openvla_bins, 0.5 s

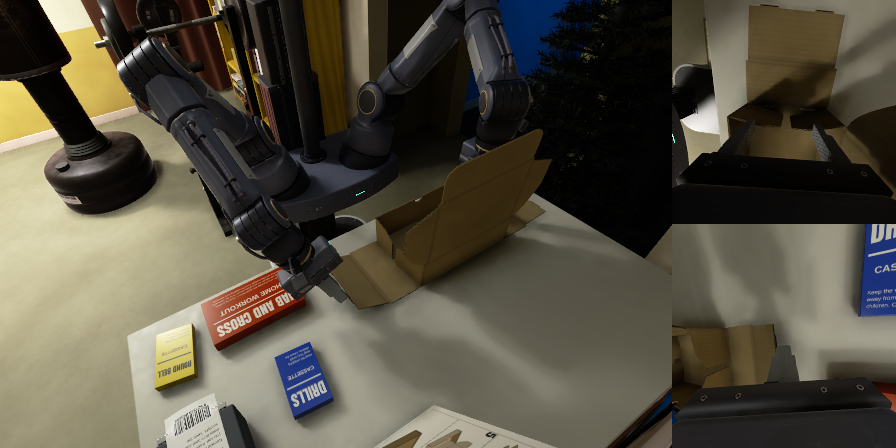R 7 139 678, 57 63 53, -75 66 2, 0. L 326 -68 792, 8 71 70, 50 58 -64, 82. Base. Camera 611, -9 -72 -69

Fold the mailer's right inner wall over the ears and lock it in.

136 118 129 132 189 96 93 128 128 128 128 128 128 195 128 128 128
